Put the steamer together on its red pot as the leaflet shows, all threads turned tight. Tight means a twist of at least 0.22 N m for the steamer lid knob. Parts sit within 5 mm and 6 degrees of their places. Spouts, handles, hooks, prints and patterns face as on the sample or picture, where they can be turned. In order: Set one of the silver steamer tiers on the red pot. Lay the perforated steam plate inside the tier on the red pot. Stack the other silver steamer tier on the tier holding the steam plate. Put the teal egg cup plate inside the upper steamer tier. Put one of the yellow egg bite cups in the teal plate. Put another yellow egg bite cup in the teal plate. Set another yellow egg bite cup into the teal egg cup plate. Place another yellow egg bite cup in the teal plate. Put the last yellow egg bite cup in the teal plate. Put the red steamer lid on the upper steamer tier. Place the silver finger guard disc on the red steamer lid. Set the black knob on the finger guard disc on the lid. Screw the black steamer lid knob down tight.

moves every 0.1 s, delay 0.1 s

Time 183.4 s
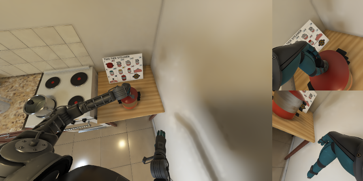C563 R537690245520598509523486596096t515488623i521606624m504606625r487607622e534630127 L479674334500600500486500401028t516476624i524432625m506433625r490459561e391630272 E525563

L499502499499546499500
L499502499499546500500t501481495r500499497
L499502500499546500500
L498502500500546500500
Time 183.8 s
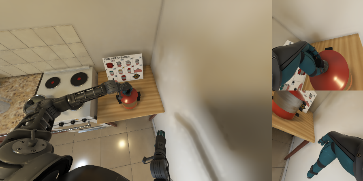C563 R537690245520598509523486596096t515488623i521606624m504606625r487607622e534630127 L479674334500600500422500437028t516475624i524432625m506433625r490458557e379616278 E525563

L498502500500546500500t500481495i498511498r500499499
L498502501499547500500
L499502501499547500500
L500502501499547500500
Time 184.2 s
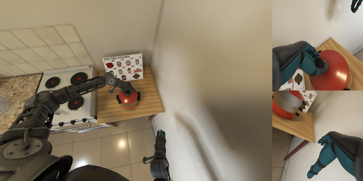C563 R537690245520598509523486596096t515488623i521606624m504606625r487607622e534630127 L478674335500600500400500498028t516476624i524432625m506433625r490457556e381609286 E525563

L500502501500547500500
L500502501500547500500
L500503501500547500500
L501502501500548501500
